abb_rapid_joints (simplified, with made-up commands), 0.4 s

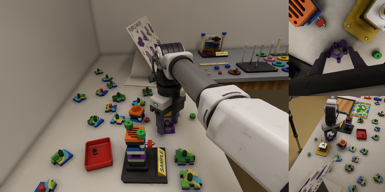R joints -30 98 84 111 81 92 -32, 652 -204 19, 0 0 -100, -76 -65 0, 59. Torso joints 547. Base. Camera 740 219 386, -4 -86 -51, -100 8 -5
MoveAbsJ [-30.0,98.3,84.4,111.2,80.5,92.1,-32.1], v10, fine, tool0;
g_MoveTo 59.5;
Set_torso [546.9];
Set_base [0.0,0.0,0.0];

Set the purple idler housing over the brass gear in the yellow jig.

MoveAbsJ [-30.0,98.6,83.9,111.1,80.1,92.4,-32.0], v10, fine, tool0;
g_MoveTo 43.7;
Set_base [-0.2,0.0,0.0];
